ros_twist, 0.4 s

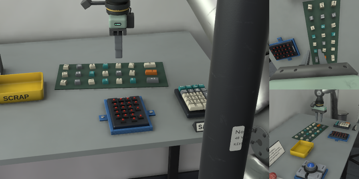R 683 167 110, 0 0 -100, 99 -15 0, 27. Camera -424 318 647, 84 -15 -51, -18 -98 0

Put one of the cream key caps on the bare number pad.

twist: {linear: {x: 0.006, y: -0.004, z: -0.154}, angular: {x: 0.00, y: -0.01, z: -0.04}}
gripper: {position: 0.027}
